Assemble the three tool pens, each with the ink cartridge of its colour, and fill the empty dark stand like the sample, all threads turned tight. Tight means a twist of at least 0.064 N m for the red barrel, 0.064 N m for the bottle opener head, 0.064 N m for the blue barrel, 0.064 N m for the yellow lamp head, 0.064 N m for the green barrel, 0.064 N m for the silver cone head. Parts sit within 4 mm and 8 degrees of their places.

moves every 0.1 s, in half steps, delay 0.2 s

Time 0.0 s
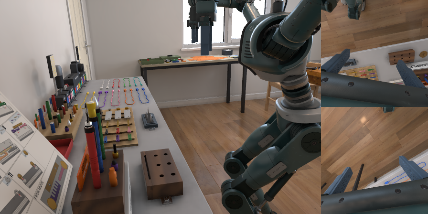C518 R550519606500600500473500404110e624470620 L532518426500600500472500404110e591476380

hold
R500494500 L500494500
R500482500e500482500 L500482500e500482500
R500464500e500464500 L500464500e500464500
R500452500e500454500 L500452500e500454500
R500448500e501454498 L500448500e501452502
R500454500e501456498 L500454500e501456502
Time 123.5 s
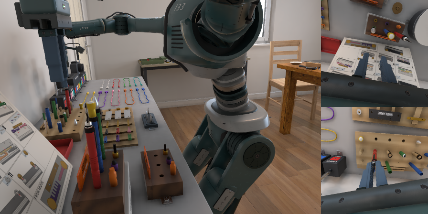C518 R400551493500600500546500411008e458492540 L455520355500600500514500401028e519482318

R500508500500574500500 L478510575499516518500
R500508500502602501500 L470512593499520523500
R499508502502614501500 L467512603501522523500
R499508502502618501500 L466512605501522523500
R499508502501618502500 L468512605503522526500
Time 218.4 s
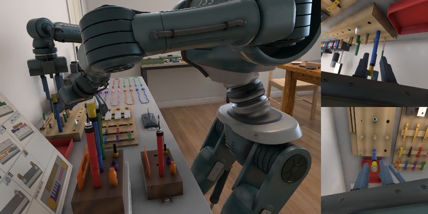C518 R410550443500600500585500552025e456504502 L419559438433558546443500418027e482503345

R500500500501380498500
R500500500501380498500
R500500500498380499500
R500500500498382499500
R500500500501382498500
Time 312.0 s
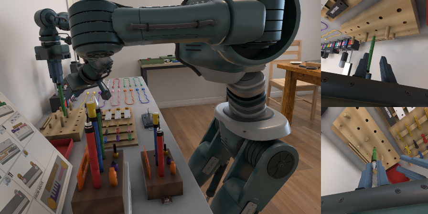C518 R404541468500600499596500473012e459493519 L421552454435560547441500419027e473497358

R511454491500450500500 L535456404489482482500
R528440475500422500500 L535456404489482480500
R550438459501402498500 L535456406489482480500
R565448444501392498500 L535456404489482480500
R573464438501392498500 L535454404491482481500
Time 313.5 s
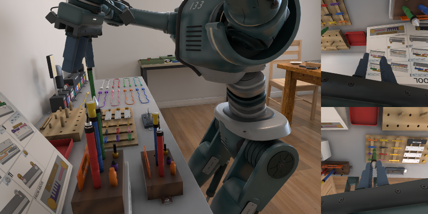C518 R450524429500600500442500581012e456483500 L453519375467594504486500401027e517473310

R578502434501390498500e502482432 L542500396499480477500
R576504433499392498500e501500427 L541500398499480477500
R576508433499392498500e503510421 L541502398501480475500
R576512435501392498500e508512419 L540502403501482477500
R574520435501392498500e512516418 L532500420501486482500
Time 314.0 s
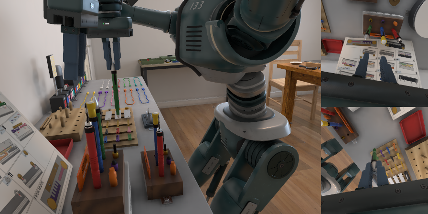C518 R469524413500600501400500503012e456481485 L463519350485599499503500400027e529479304

R572530436501392498500 L523500444500490485500
R565548444501392498500 L511500472500494492500
R553562455501396498500
R534560471499416498500 L500500500
R514548488499440498500
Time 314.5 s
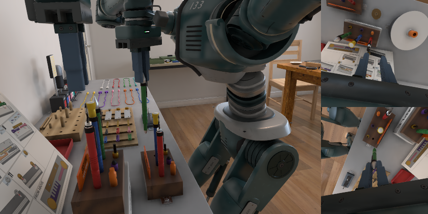C518 R489531396499600501444500417012e459486463 L471519332501600500514500401027e537483301

R505528497501466498500
hold
hold
hold
hold
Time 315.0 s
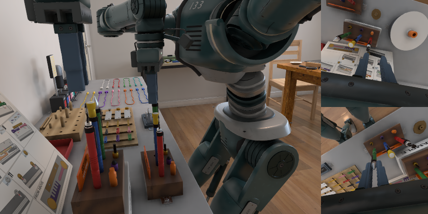C518 R494542392500600500489500401012e460492458 L471519332501600500515500401027e537483301

hold
R498500501
R493502502
R493506502
R498508501
R500508500
R500508500
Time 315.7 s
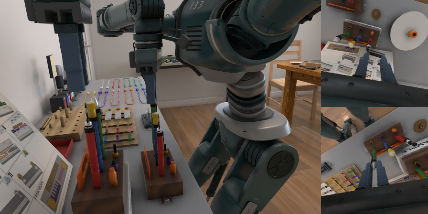C518 R493542392500600501489501401012e460493459 L471519332501600500515500401027e537483301

R500508500
R500508500498500499500
R500508500
R500508500
R500508500
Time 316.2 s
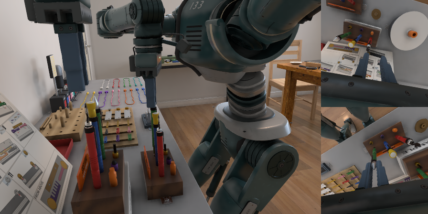C518 R493545392500600500489500401012e460494459 L471519332501600500515500401027e537483301

hold
hold
hold
R502508501
R502518501
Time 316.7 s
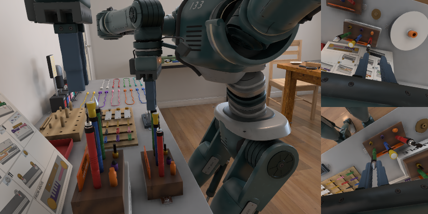C518 R492546392500600500489500401012e460495460 L471519332501600500515500401027e537483301

R501524498
R501522498500500500510
R501514498
hold
hold
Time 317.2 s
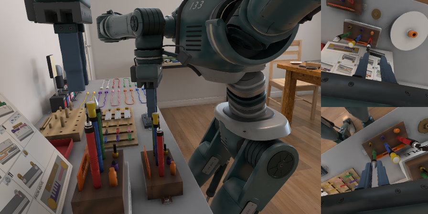C518 R493551392500600500489500401018e460497459 L471519332501600500515500401027e537483301

R500496500500500500540
R500482500500500500540
R500464500500500500540
R500442500
R502426499
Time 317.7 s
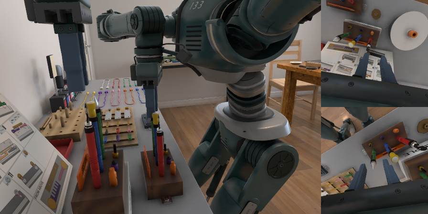C518 R493549392500600500489500401044e460496459 L471519332501600500515500401027e537483301

R513426498
R524434497e513442491
R526450495e516442490
R523466494
R514484496
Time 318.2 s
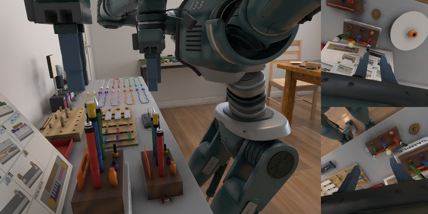C518 R497530391500600500489500401070e462482457 L471519332501600500515500401027e537483301

hold
hold
hold
hold
hold
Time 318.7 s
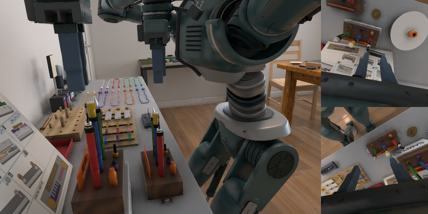C518 R499528391500600500489500401070e463481456 L471519332501600500515500401027e537483301

hold
hold
hold
hold
hold
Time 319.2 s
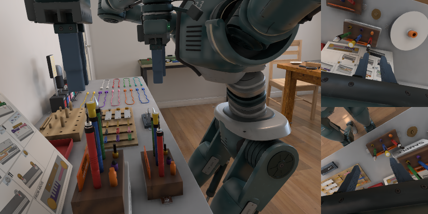C518 R499528391500600500489500401070e463481456 L471519332501600500515500401027e537483301

done
